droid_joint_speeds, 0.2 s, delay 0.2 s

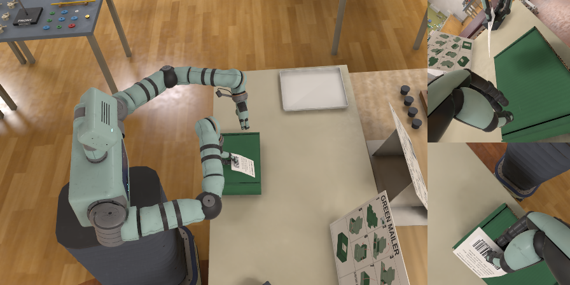R joints 88 16 -64 88 112 -132 -40, 493 39 198, 78 -17 -60, -61 3 -79, 0, tips 12 33 104, 16 41 105, 4 40 103. L joints 65 58 -47 75 133 -88 -32, 564 236 161, -1 0 -100, -15 99 0, 8, tips 13 -29 104, 18 -50 105, 3 -49 105. Torso joints 239. Base. Camera 425 -829 1519, 0 59 -80, 98 -15 -11

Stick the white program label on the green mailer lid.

[-0.06, -0.53, -0.15, -0.58, -0.72, 0.35, -0.12, 1.00, 0.000, 0.000, 0.000, 0.000, 0.000, 0.000, 0.000, 0.000, 0.000, 0.10, -0.37, -0.14, 0.04, -0.37, 0.26, 0.26, 0.90, 0.000, 0.000, 0.000, 0.000, 0.000, 0.000, 0.000, 0.000, 0.000, 0.001, 0.000, 0.000, 0.00]
